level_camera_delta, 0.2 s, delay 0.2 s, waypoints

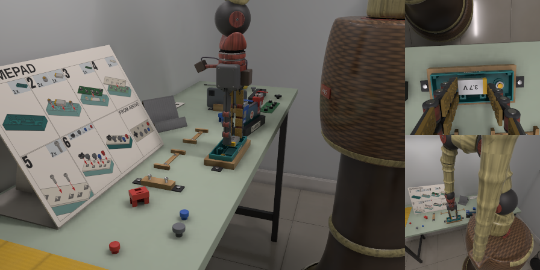R 72 322 877, 1 100 0, -35 0 -94, 47. Base. Camera 382, 0 35 94, 100 0 0

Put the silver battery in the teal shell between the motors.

R498504504494500499495 B500499500
